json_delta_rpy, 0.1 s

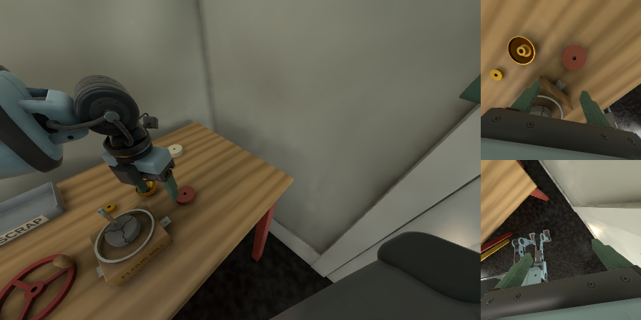R 299 -399 344, 0 0 -100, 0 -100 0, 110. L 504 71 98, 0 0 -100, -56 -83 0, 73. Base. Camera 224 -29 407, 69 -26 -68, -35 -93 0

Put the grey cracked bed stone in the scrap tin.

{"left": {"position": {"x": -11.2, "y": 16.2, "z": 3.7}}}
